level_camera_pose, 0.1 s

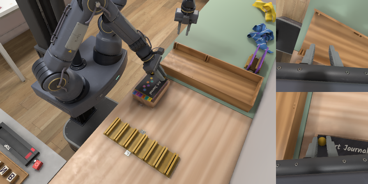R 128 754 666, 59 77 -24, -37 0 -93, 20. L 242 656 894, 0 100 0, 97 0 -23, 33. Base. Camera 849, 0 80 60, 100 0 0
R532689416559577476463500407020 L560664473500600500597500477033 B500500500

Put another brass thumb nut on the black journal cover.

R532689416559577476463500407000
